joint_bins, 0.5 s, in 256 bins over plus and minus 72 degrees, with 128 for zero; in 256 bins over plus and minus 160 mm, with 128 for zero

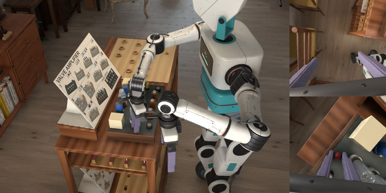R joints 87 -9 -93 61 83 -83 58, 499 110 72, 10 2 -99, 22 -98 0, 28. L joints 119 76 -99 99 -80 109 -156, 400 441 248, 0 0 -100, 0 -100 0, 128. Torso joints 400. Base. Camera 546 1246 1233, -7 -76 -65, -99 12 -4

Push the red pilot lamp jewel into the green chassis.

132 129 131 130 130 124 129 55 128 128 128 128 128 128 128 255 128 128 128 128
